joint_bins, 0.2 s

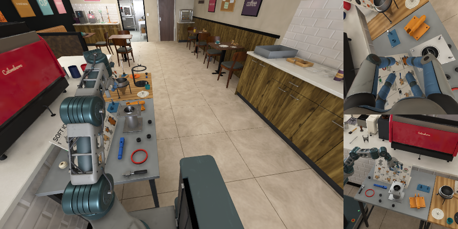R joints 50 44 28 52 -33 67 -170, 221 -680 326, 18 -50 -85, -28 80 -53, 45, tips 0 -32 158, 33 0 158, 0 32 158, -33 0 157. Torso joints 561. Base. Head -98 39. Camera -72 78 724, -10 -77 -64, -99 13 0

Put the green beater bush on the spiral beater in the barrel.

128 128 128 128 128 128 128 72 128 128 128 128 128 128 128 128 128 128 128 128 128 172 128 129 128 128
